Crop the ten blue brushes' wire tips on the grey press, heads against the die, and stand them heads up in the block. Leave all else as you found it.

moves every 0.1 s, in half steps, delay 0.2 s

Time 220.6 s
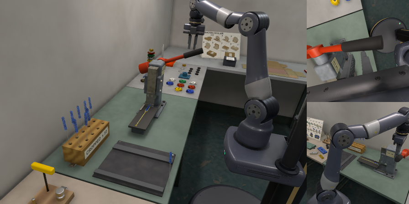C528 R555576559500600500596500472018e606529493

R462566422
R464566423
R465566425
R463566426498500501500
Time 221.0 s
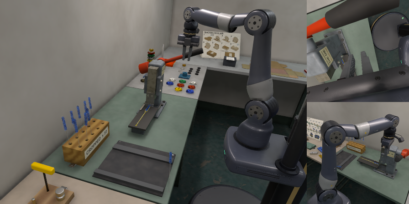C528 R547589542500600501596500472018e607526484

R462566424
R461566426
R460566431
R452570439
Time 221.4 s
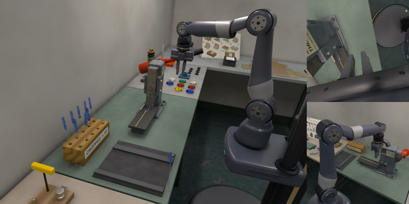C528 R539604525500600500596500472018e606525479

R444572452
R435576465
R429572480
R424572496
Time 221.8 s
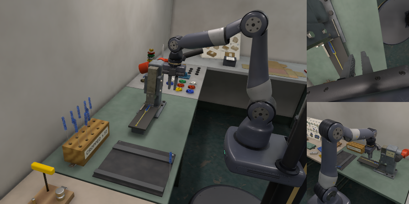C528 R528620512500600500596500472018e598528479

R421570507
R421566516
R424564517
R442562516
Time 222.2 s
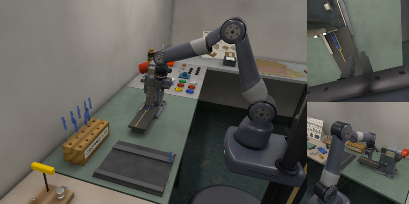C528 R511636510500600500596500472018e580537484

R462558512
R483546505
R496534501
R501516502
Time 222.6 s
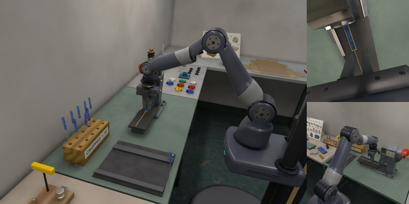C528 R498648513501600500596499472018e566548488

R502504501
hold
hold
R502500499500500500482
hold
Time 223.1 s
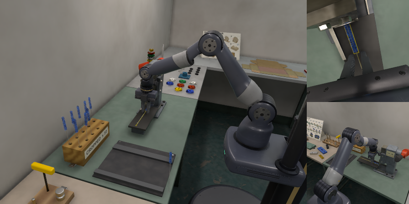C528 R497654513500600500596500472018e564551489

hold
R502500501
hold
hold
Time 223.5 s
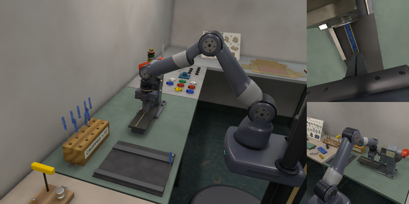C528 R497654513500600500596500472001e564551489

R498496486
R494492473
R489482470507496502500
R486474475512492505500
R481464472519486509500
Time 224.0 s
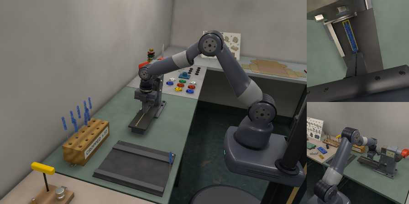C528 R496654511500600500596500472001e564550487

R475456472526482511500
R472450469528482510500
R474452470528482510500
R472450469528480510500
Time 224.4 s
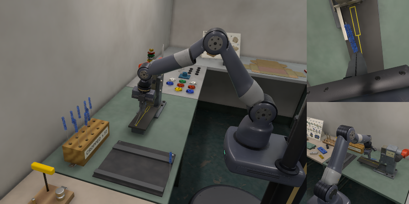C528 R491646504493599514598509482001e566546480

R472452469528480510500
R472458469529482512500
R469462468529482512500
R469468466528482510500
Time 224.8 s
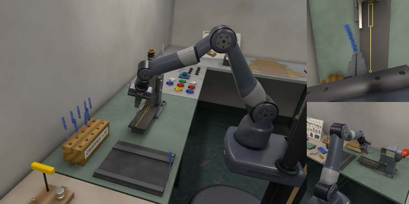C528 R485636497483593533598519500001e569542471

R468472464528480510500
R467476462528480510500
R467480462528482510500
R467480460529482512500
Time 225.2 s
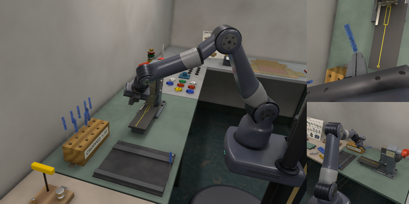C528 R477629489469581549595525519001e570541464

R467478460529480512500
R467478460528480510500
R467480462528482510500
R467478460529482512500
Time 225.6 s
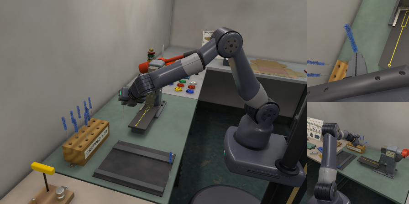C528 R470624480454566560589527538001e568543457

R468478457529480512500
R468478457528480510500
R469478459528482510500
R469478459529482512500
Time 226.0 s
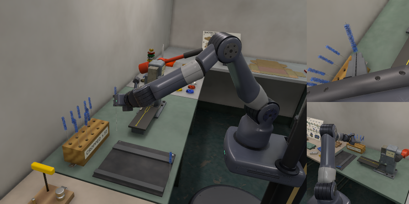C528 R462620470441548565580524556001e566546451

R466478458529480512500
R466480464528480510500
R467484473528480510500
R465490488529480512500
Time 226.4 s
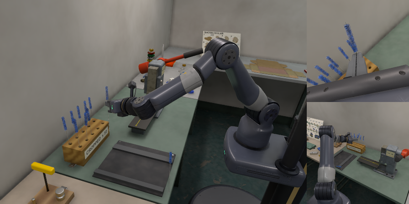C528 R456616462430530564570517569001e562551445

R465498502528482510500
R472500511521486508500
R482500510512490507500
R494500508
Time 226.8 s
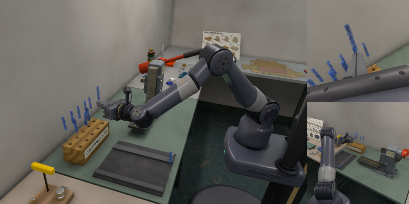C528 R446613457418509557557504582001e558556445

hold
R502498501500500500500
hold
R502500501
R502508501
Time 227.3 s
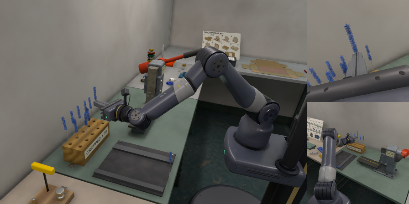C528 R443614458415503553553501585001e556558446

R502518501
R503534503
R503546503
R502556501
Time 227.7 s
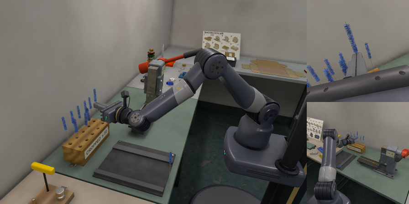C528 R443616458415503553553501585001e555560445

R502562501
R502552501
R502538501
R502518501
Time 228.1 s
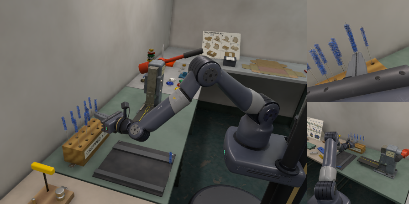C528 R443630458415503553553501585001e550567444

hold
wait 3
R503494503
hold
hold
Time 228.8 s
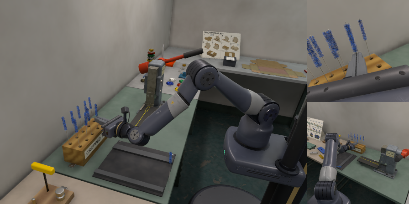C528 R443634458415503553553501585001e548570444

hold
R504498501500500500517
R508498498
R519496492496504499500
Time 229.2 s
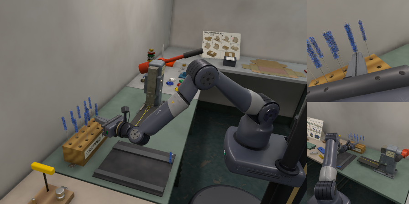C528 R444633458415503553553501585001e548570444

R533494486490508495500
R550500479481512491500
R563506474474518489500
R567512473473520485500
